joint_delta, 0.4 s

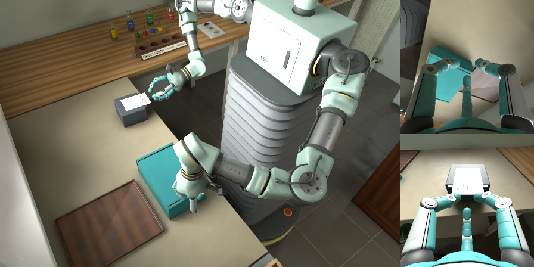R joints 20 77 -92 124 -33 -83 -89, 365 -403 82, 93 -9 -34, -25 -84 -47, 30, tips 0 -23 147, 20 12 147, -20 11 146. L joints 68 30 -67 90 115 -126 -21, 540 173 170, 0 1 -100, 50 87 1, 35, tips 0 26 147, 22 -13 147, -22 -13 146. Torso joints 448. Base. Camera 789 549 989, -39 -54 -75, -83 56 2

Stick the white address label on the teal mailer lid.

R559490485478523538481501t500500500i500500500m500500500 L500501500501501500501501t500500500i500500500m500500500 B500500500
